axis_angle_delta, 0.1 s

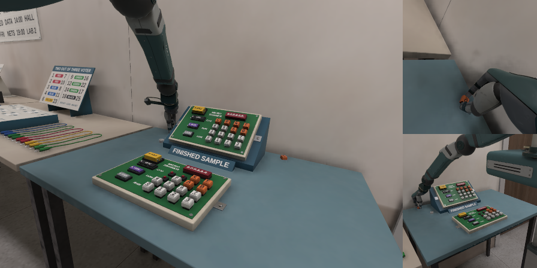R 710 336 17, 2 -4 -100, 87 49 0, 6, tips 15 31 125, 15 60 126, 6 43 74. Base. Camera 22 -249 272, 82 50 -29, 53 -85 5

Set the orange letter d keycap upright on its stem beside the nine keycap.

position: -0.1 0.0 -0.1; gripper: 0.4; thumb: 0.0 0.1 -0.1; index: 0.0 -0.2 -0.1; middle: 0.0 0.0 0.0
base: 0.0 0.0 0.0
